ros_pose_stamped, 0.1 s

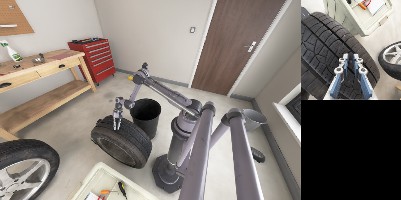R 506 79 680, -5 49 -87, 63 69 35, 13. Camera 37 403 1396, 33 -69 -64, -90 -43 0
pose: {position: {x: 0.5059, y: 0.0787, z: 0.6801}, orientation: {x: -0.319, y: -0.913, z: -0.231, w: 0.108}}
gripper: {position: 0.0134}

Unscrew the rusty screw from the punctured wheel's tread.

pose: {position: {x: 0.5064, y: 0.0778, z: 0.6811}, orientation: {x: -0.319, y: -0.913, z: -0.231, w: 0.108}}
